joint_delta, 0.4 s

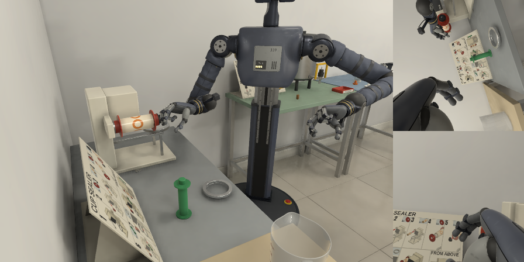R joints 9 26 -22 116 -47 -69 97, 586 -303 257, 81 -14 -56, 31 -71 63, 37, tips 15 21 124, 24 73 126, 6 73 125, -10 40 66, -21 39 60. L joints -10 66 -13 126 70 -8 -84, 498 240 246, 94 -3 -35, -2 99 -12, 58, tips 15 -10 124, 24 -83 125, 7 -83 125, -10 -40 66, -21 -39 59. Torso joints 746. Base. Camera 1432 78 634, -87 -29 -40, -30 95 -2

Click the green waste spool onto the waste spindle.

R565556488477723532355501t500500500i500500500m500501500l500500500 L500500501500500499501501t500500500i500500500m500500500r500500500l499500500 B500500500
